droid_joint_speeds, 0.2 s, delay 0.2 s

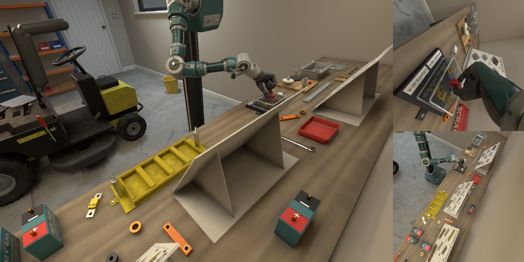R joints 24 31 -41 98 52 -48 -67, 556 -41 73, 58 -1 -82, 2 100 0, 0, tips 15 38 124, 16 60 126, 6 44 72, -10 40 64, -21 39 58. Torso joints 810. Base. Camera 958 -869 488, -63 51 -58, 67 74 -8

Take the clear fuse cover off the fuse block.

[0.02, 0.01, 0.01, 0.08, -0.02, -0.07, 0.07, 1.00, 0.000, 0.000, 0.000, 0.000, 0.000, 0.000, 0.000, 0.001, -0.008, 0.000, -0.001, -0.007, 0.003, 0.000, -0.008, 0.000, 0.000, 0.000, 0.00]
